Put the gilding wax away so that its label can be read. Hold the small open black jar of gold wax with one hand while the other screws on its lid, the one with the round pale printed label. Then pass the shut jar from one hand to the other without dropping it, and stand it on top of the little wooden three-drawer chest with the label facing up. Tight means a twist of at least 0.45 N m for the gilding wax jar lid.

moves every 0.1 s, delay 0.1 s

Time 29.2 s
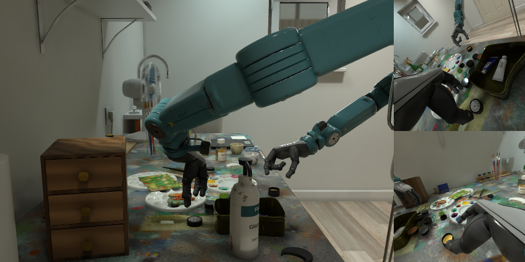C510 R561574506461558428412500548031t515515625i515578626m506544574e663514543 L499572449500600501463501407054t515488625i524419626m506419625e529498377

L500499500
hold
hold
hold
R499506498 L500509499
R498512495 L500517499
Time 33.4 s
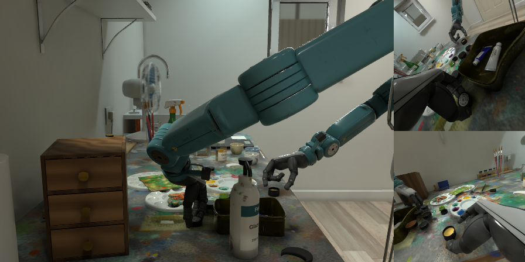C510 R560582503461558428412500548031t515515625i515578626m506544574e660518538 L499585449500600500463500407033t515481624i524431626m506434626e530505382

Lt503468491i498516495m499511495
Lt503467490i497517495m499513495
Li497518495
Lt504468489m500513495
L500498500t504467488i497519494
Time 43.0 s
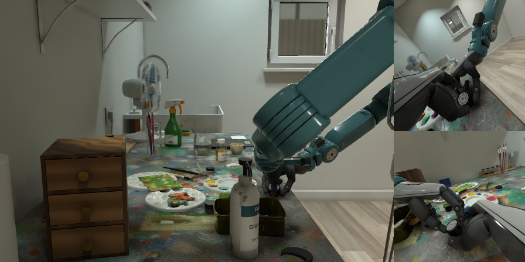C510 R557586496461558428412501548019t516524624i515570625m506544574e657522533 L555582494517594531502531405027t514476624i524432625m506435625e538519390

Rt499500500i500499500
Rt500503499i501496499m500500498
Ri500496499m500500497
Rt500505499i500495499m500500497
Rm500500497
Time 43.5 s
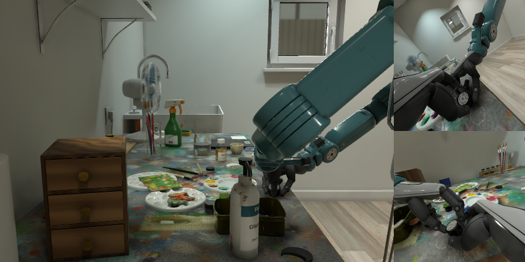C510 R557586496461558428412501548017t515525624i515569625m506544571e657522533 L555582494517594531502531405027t514476624i524432625m506435625e538519390

Rm500500497
hold
Rm500500498
R500499500 L500499500
R500494500499499501500 L500492500499499501500
R500486501498498501500 L501484501498498501500
R501478502495497502500 L501476502497497501500
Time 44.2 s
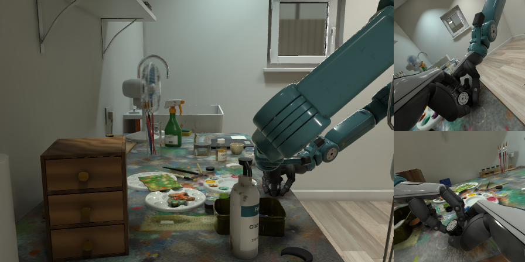C510 R557584496462557427412500547017t515525624i515569625m506544568e657520535 L555580494516594530502530405027t514476624i524432625m506435625e538519389

R501472503493497503500 L501469502496496501500
R501466502492496503500 L501463502496496501500
R501463502492495503500 L502460503495495502500
R501462504490494504500 L503459504494494502500e491491510
R501464505489493504500 L503460505493494502500
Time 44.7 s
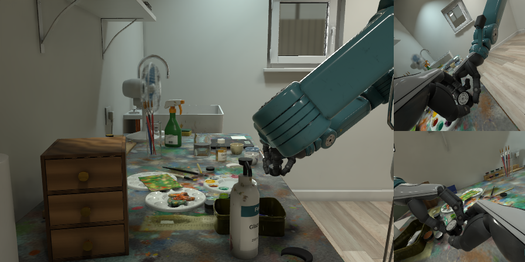C510 R557569497464547420409501542017t516525624i515569625m506544568e656511542 L555564495512596524508524403027t514476624i524432625m506435625e537518388

R501468506488492504500 L504465507493493502500
R502474506488492504500 L505471507492493502500
R503481506488492504500e487485501 L505477507492492503500
R502485506488492504500e487492497 L505481508492492503500
R502489506488492504500e486499493 L504485508492493503500
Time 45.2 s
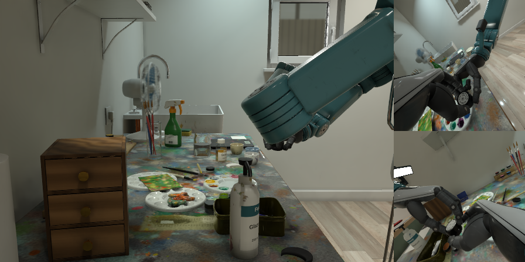C510 R559552499472526408404502529017t516525624i515569625m506544568e650498547 L557547497506599513520511403027t514476624i524432626m506435625e534515400

R502491506489493504500e489504492 L504487508493493502500
R502493505490493503500 L504489507493494502500
R502494504490494502500 L504491506494495502500t506461484
R502496503492496502500 L503493505496496502500
R501497502494497502500 L502495503497497501500
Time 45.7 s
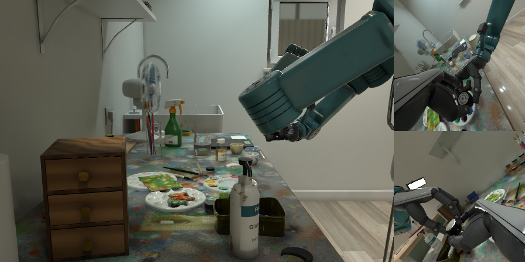C510 R560546502484504401401501516017t516525624i515569625m506544568e644500542 L559541501500600499532499405027t514476624i524432625m506435625e535513416

L501496502
R500500500
L500499500500500500500
hold
hold
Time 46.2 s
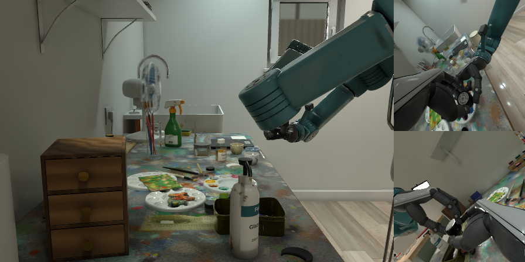C510 R561545503486500401401500514017t516525624i515569625m506544568e644501541 L560540501500600497534498406027t514476624i524432626m506435625e535513418

R500501500500500503500t499503500
R500501500501500506500t498502500
R500501500501500506500m500500501
R500500500500500504500i501497500
R500500500500500501500 L500500500
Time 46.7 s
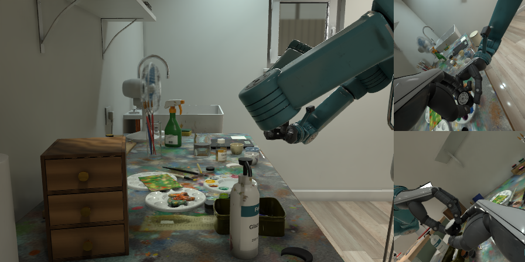C510 R561546503486500401401493513017t515525624i515569625m506544568e643503540 L560540501500600497534498406027t514476624i524432625m506436625e535513418

R500500500500500498500m500500501
Rt500502499
Ri500497499m500500501
hold
Rt501502500
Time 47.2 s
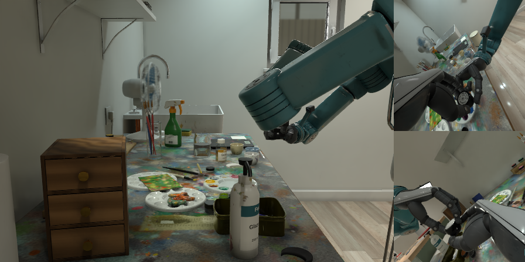C510 R561546503486500401401495514017t514525624i516569625m506544570e643503540 L560540501500600497534498406027t515476624i524432625m506436625e535513418

hold
R500499500500500498500
R500498500499500495500
R500498500499500495500
hold
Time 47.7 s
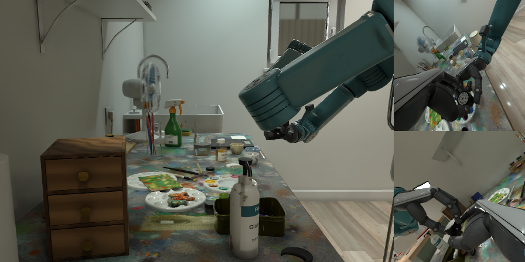C510 R561545503486500401401500514017t515524624i515569625m506544570e644501541 L560540501500600497534498406027t515476624i524432625m506436625e535513418

hold
hold
Rt502507499i500494499m500500501 L500501500500501500500
Rt502514497i501487497m500500499 L500501500500504500500
Rt503520495i502481495m500500497 L500501500500506500500
Rt504524493i504478493 L500501500500510500500
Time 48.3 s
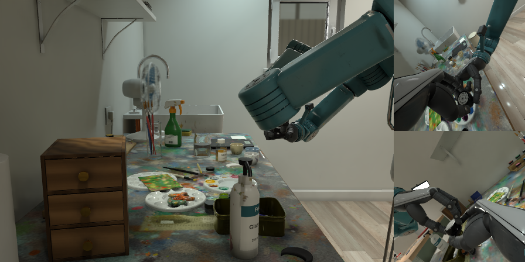C510 R561545503486500401401500514015t514526624i515567625m506544569e644501542 L560540502500600498530498404027t515476624i523432625m506436624e535512417

Rt505527491i505475491m500500497 L500501500499518500500
Rt505531488i505471488m500500497 L500501500499525499500
Rt506534486i504468486m500500497 L500502500499529499500i497528489
Rt506537484i504464483m500501498 L500502500499530499500
Rt507539482i506463482m500501498 L500502500499531499500
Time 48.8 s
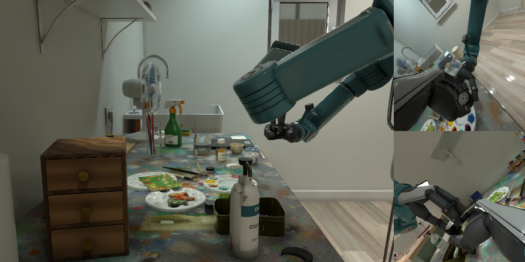C510 R561545502487500401401500514013t514527624i516566625m507544564e644501542 L560539502499600497492497400027t515476624i526432625m506436624e532509415

L500502500499531499500
L500502500499530499500i493528488
L501502499499530499500
L501502499499531499500
L500502499499531499500
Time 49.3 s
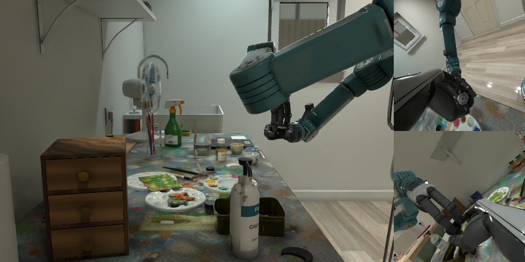C510 R561545502486500401401500514013t514528624i515566625m507545563e644501541 L560539502499600496437496422026t513476624i527433625m506436624e531504419

L500503499498530499500t508461484
L500502499498530500500
L501502499499531500500
L501502499499531499500
L501503498498531499500t509461483
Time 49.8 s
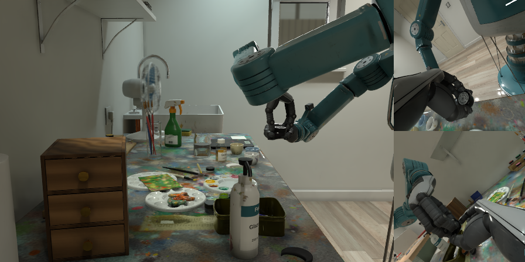C510 R560545502486500401401500514013t514528624i515566625m507545563e643501541 L560539503498600496408497461026t513476624i527433625m506436624e533502428

L500502498498528500500
L500502499499518500500
hold
Rt508538482
L499502498499501501500m500513495
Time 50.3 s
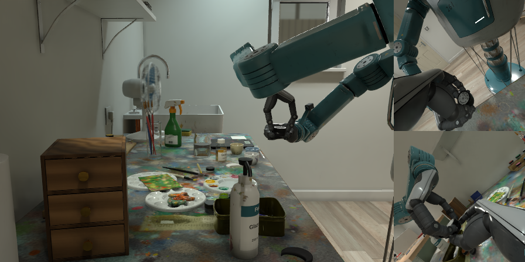C510 R560545502486500401401500514013t515528624i515566625m507545563e644501541 L561539503498600496400498492026t515476624i527433625m506436624e536499437

hold
hold
R500498503t506532486i505469486m500501499
R500498504t505525491i504475491
R500497505t505518494i502482494
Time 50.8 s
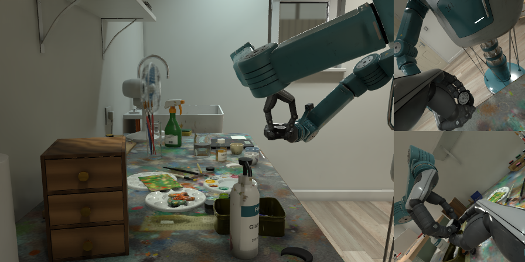C510 R560545502487500401401500513014t516528624i516567625m506545562e643501541 L561539503498600496400497493026t515476624i527433625m507436624e536499437

Rt504514496i501487496
Rt504511497i501490497 Lt508460483m500512495
Rt504509498i501491498
Rt504508498i501492498
Rt504507499i501493499
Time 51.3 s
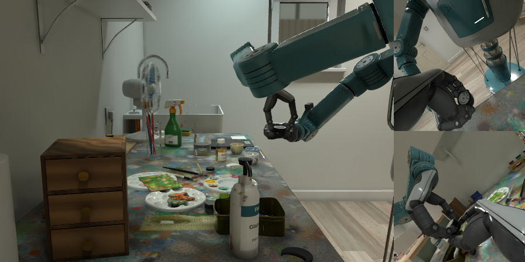C510 R560545503487500401401500513016t515526624i515568625m506546562e643501542 L561539503498600496400497493027t516476624i527433625m507436624e536499437

Rt504507499i501494499m500499501
Rt504506499i501495499
Rt503506499 Lt508460483m499511496
R501498503t503505499i501495499m500500502
R501497504i501496499
Rt503504499m500500502
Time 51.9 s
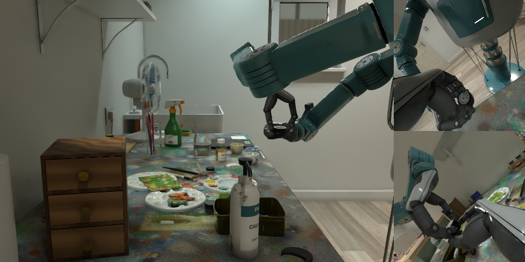C510 R561545503487500401401500513016t515526624i515569625m506545564e644500542 L561539503498600496400497493027t517476624i527433625m507436624e536499437

Rm500499502
Rt503503499
Rm500500502
hold
hold
R500498504
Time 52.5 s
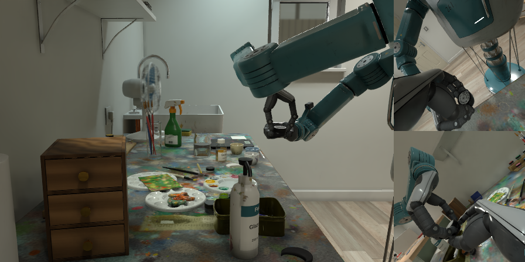C510 R561544503487500401401500513017t515525624i515569625m507544567e644500542 L561539503498600496400497493027t517476624i527433625m507436624e536499437

R500497504
hold
Rm500500501
Ri500496499
hold
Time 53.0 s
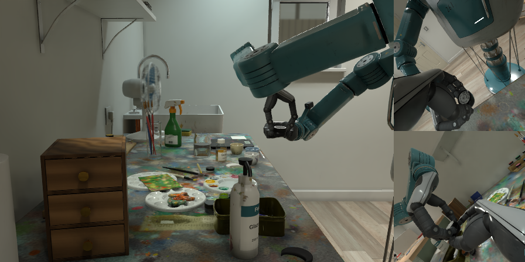C510 R561544503487500401401500513017t514525624i514569625m507544568e644500542 L561539503498600496400497493027t518476624i527433625m507437624e536499437

hold
R500500502t505514497i502487497
R500501501t506527491i504474491
R500501500t508540482i508462482m500500498
R500501499i508462482m500500497
Rt508539483i508462482
Rm500501497
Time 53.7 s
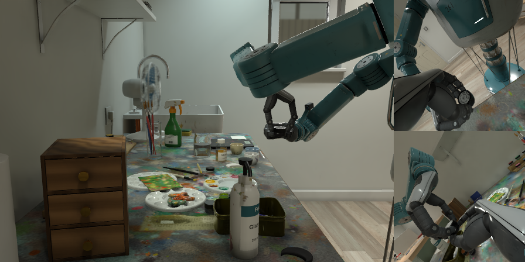C510 R561545503486500401401500514012t514528623i515567625m507544565e644501542 L560539502498600496400497493027t518476624i527433625m507437624e536499437

hold
hold
R500501499
hold
R500501499
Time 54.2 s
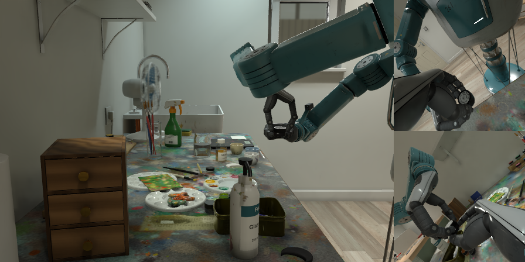C510 R561545503487500401401500513013t514528624i515567625m507545563e644501541 L560540502498600495400497493027t518476624i527433625m507437624e536499437

hold
R500500499
hold
hold
R499500498t507536484i507465484
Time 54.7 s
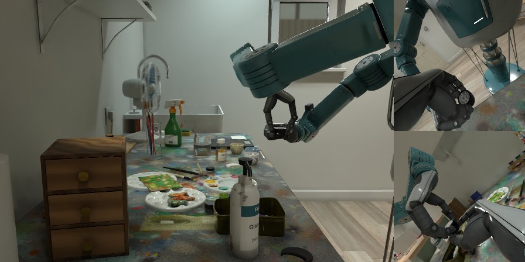C510 R561545503487500401401500513013t515528624i515567625m507545563e643501541 L560540502498600495400497493027t518476624i527433625m507437624e536499437

R499501497t506529489i505471489m500500499
R499501496t506522493i504478493
R500501496t505515496i501485496 Lt505459483m499510497
R500500496t503511497i498487496
Rt503509498i499490498
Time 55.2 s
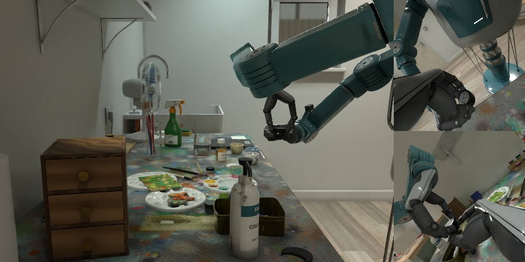C510 R560546502486500401401500514014t516527624i516567625m507545562e643501541 L560540502497600495400497493027t518476624i528433625m507437625e536499437

Rt503508498i500492498
Rt503507499i501493499
Rt503506499i501494499m500500501
Lt504460483m499511495
Rt502505499i500495499m500500502
R500499499t502504499m500499502
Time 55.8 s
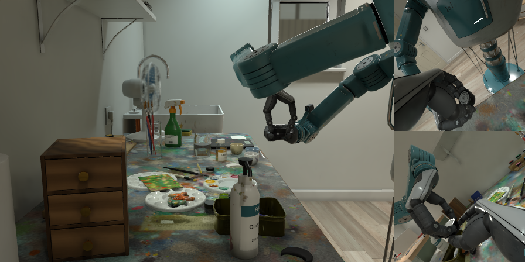C510 R560546502486500401401500514016t516526624i515568625m507545563e643501541 L560540502497600495400497493027t518476624i528433625m507437625e536499437

R500498499i501496499m500499502
R500498499t502504499m500499502
R500497498m500500502
Rt502503500m500500502
Rm500500502
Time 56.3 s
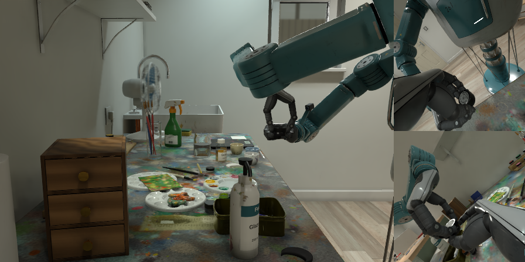C510 R560545502486500401401500514016t515526624i515569625m507544566e644501542 L560540502497600495400497493027t518476624i528433625m507437625e536499437

hold
Ri500496499
R500499499m500500501
hold
hold
Rt503507499i501493499m500500501
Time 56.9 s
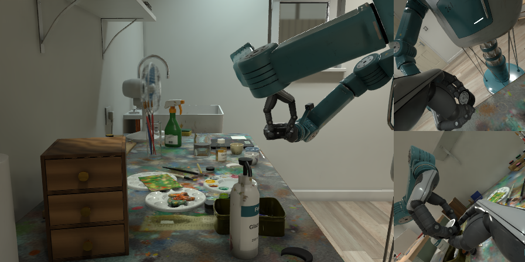C510 R560545502486500401401500514016t515525624i515569625m507544568e644501542 L560540502497600495400497493027t517476624i528433625m507437625e536499437

R500498498t504520495i503481495
Rt506533487i506468487m500500499
Rt507540481i508461481m500500497
R499500500
R500501500i508461481m500500497
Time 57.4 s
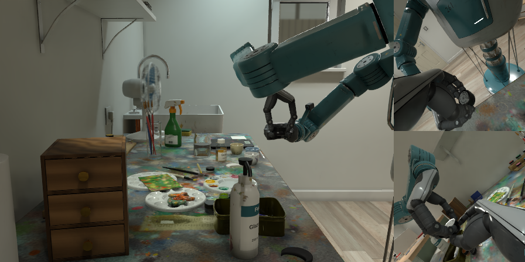C510 R560545502486500401401500514012t514529624i515567625m507544566e644501542 L560539502497600495400497493027t517476624i528433625m507437625e536499437

R500501500
R500501501t507537482m500501498
hold
hold
Rt505527486i505478488m500501499
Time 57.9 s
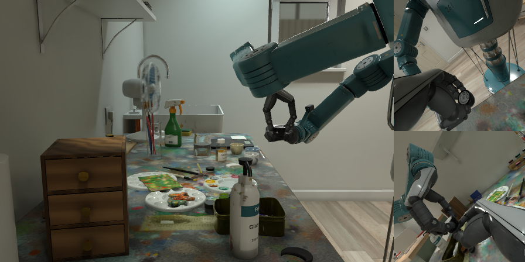C510 R561546502487501401401501513000t515542620i518550619m507545563e643501541 L560539502497600496400497493026t517476624i527433625m507438624e536499437

hold
Ri505478488
R499498500t506528485i505476486
R499501500t506529484i505475485
R499503499t507530484i506474485
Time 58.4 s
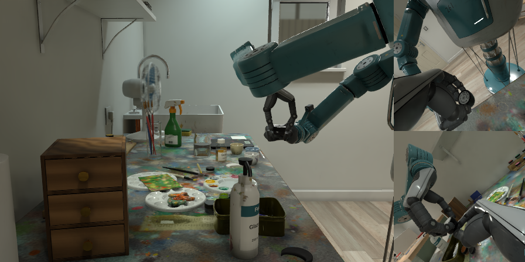C510 R561546502486500401401500514000t513542621i518549621m507545563e643502541 L560539502497600496400497493026t517476624i527433625m507438624e536499437

R500504499i506474484
R500503500t508530483 L500503500500495500500
Rt509531483i506473483 L500502500500493500500
Rt509531483
Rt509531483 L500502500
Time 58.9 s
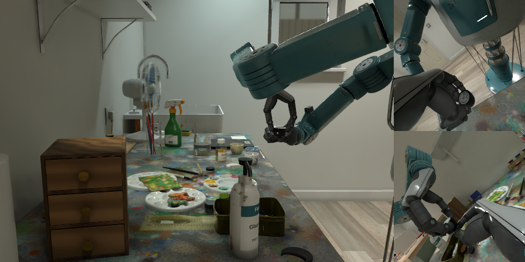C510 R560547502487500401401500513000t510543621i518548622m507545563e643503540 L560540502498600495401497487026t517476624i527433625m507437624e536500436

R500500500i506473482 L500500500
Rt510530482i507474482
Rt509519487i505483488
Rt508518488i505485489
Rt508517489i505486489
Rt508517490
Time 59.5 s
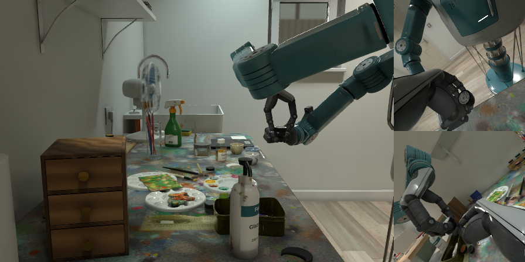C510 R560548502486500401401500514000t509554616i520538617m507546562e643503540 L561539502498600495401497487026t516476624i527433625m507437624e536500436

Rt507510495i505493493m500499501
Rt504490505i501513503m500498506
Rt503470510i499532508m499498509
R500499501t502466510i499535509m499499505
Rt502470507i499536508m500500506
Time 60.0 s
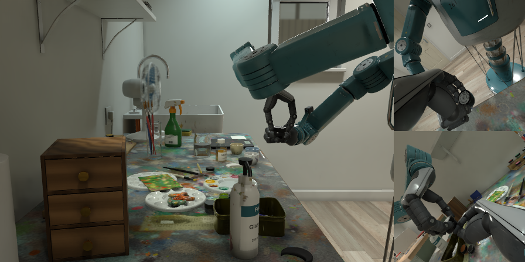C510 R560548502486500401401500514000t509541622i519553620m506543569e643503540 L560539502498600495401497487026t516476624i527433625m507437624e536500436

Rt502487501i498518503
Ri498504501
Rt502500499i499496500
Ri499494500
R500500500t501501500
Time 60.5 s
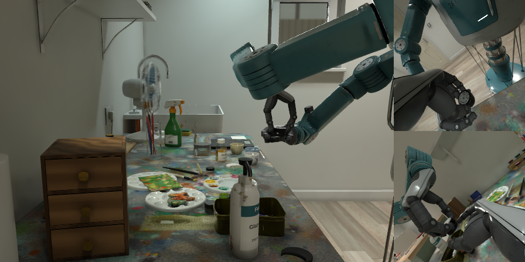C510 R560547502486500401401500514024t513521625i517575625m507543574e643503540 L560540502497600495401497487026t516476624i527433625m507437624e536500436

R500499500t501501500
Ri499499500
R500499501i499499500
R500499501t501501499i499499500
R500498501
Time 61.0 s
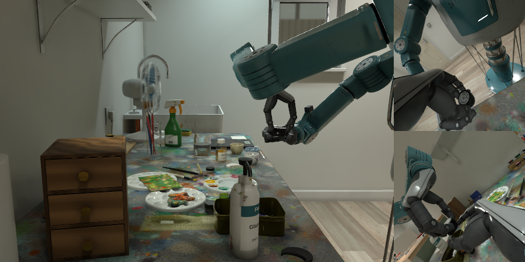C510 R560547502486500401401500514021t514522625i516572625m507543574e643502540 L560540502497600495401497487026t516476624i527433625m507437624e536500436

hold
R500498500t501500500
hold
R500498501
hold
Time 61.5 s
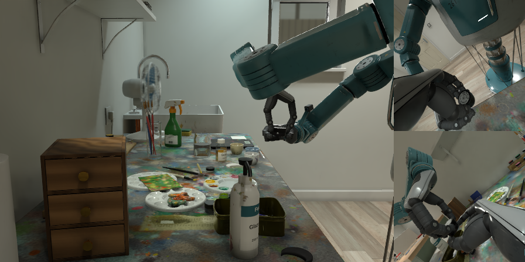C510 R560546502486500401401500514020t515523624i515572625m507543574e643502541 L560540502497600495401497487026t516476624i527433625m507437624e536500436

R501499501
R501499500
R500499500
hold
hold
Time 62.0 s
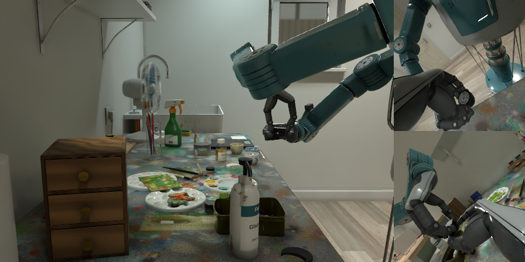C510 R560545503486500401401500514020t515523624i515572625m507543574e643501541 L560540502497600495401497487026t516476624i527433625m507437624e536500436

R500502500500501500500t500497500i500502500 L500501500501497500500
R500504499501502500500t500494500i500505500 L500503499502493499500
R501507499503503499500 L499506498503489498500
R500509499504503498500 L498507498504486498500
R500510500504503498500 L498510498504484498500t507459483m500511495
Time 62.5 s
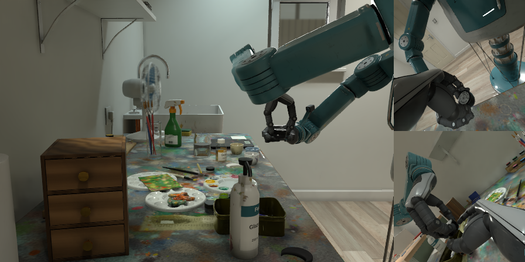C510 R560548503483503401401501517027t515518624i515576625m507543574e644501542 L560541502499600498403499475026t516476624i527433625m507437624e535502432

R501512499504504498500 L498512498504483497500
R501513499504504498500 L498513498505482497500
R500514498504504498500 L498515497505482497500
R499515498504504499500 L498516497504483496500
R500516498505504499500 L498517497504483495500m499510496
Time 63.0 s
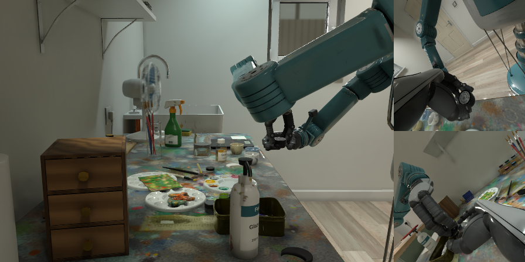C510 R560556502476511404403502524028t515517624i515576625m507543574e647504542 L559549501504600507417508444026t518476624i527433625m508438624e533510417

R500517499505504498500 L498518497504482495500
R500518499504505498500 L498518497503482495500
R500518498504505498500 L498519497503483495500
R500518498505504498500 L497520497503483495500
R500517498505504498500 L498520496503483495500
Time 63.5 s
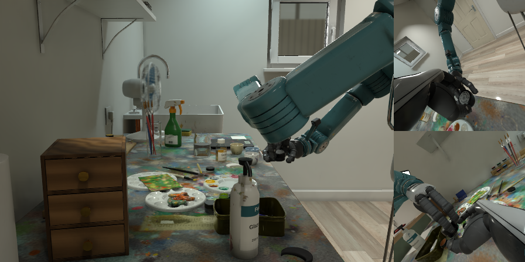C510 R560564501470519407405503531028t515517624i515576625m507543574e648507541 L559558500509599514438517424026t518476624i527433625m508437624e535516407

R499517498505504498500 L498519496503483494500e506509479
R500517498506504498500 L498519497503483494500
R499516498506504499500 L498519497502482494500
R499516498506504498500 L498519497502483493500
R499515498506504498500 L498519497502483493500
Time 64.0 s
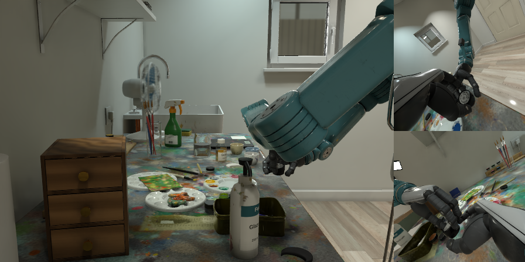C510 R559574500464530412408502539028t515517624i515576625m507544574e650512538 L558569498515596523470527408026t518476624i527433625m508437624e541523395

R499514497506504498500 L497518497502484493500
R500513498506503498500 L498515497502485493500
R500511498506503499500 L499513497501486494500
R500509499505503499500 L499511498501487494500
R500508499504503499500 L499509499501489495500
